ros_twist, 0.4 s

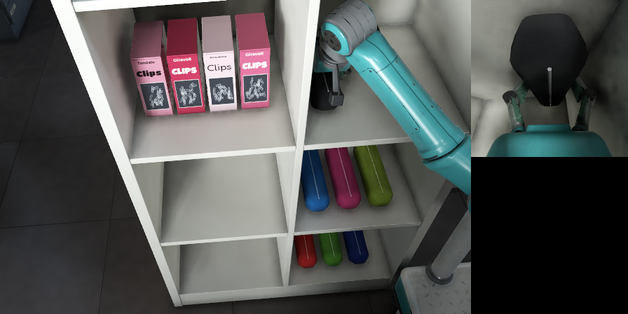R 664 -493 28, 3 -48 -87, 100 1 3, 74. Camera 873 266 700, -1 -63 -78, -100 7 -5

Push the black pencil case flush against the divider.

twist: {linear: {x: -0.009, y: 0.006, z: 0.081}, angular: {x: -0.07, y: -0.07, z: 0.00}}
gripper: {position: 0.074}
